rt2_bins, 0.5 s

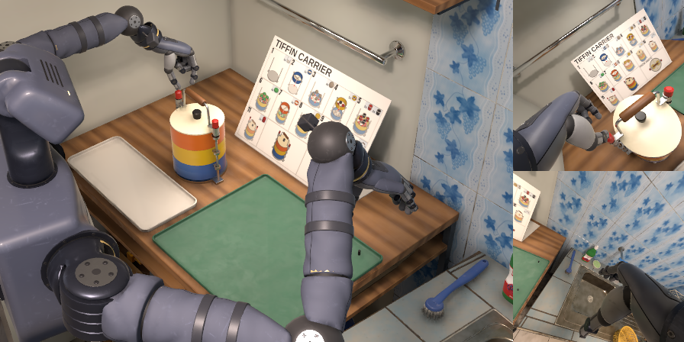R 569 -227 392, 0 0 -100, 100 0 0, 96, tips 15 -12 123, 21 106 124, 4 106 125, -13 107 122, -28 104 102. L 552 572 220, 5 -17 -98, -100 0 -5, 13, tips 16 -27 125, 15 -67 126, 6 -43 74, -10 -40 66, -21 -39 59. Base. Camera -93 -1064 1332, 36 69 -63, 88 -47 -1

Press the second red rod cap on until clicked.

0 128 128 128 128 128 128 0 128 128 128 128 128 128 128 128 128 128 128 128 128 128 128 127 128 123 128 128 128 220 128 128 128 128 128 128 128 128 128 128 128 128 128 128 128 128 128 128
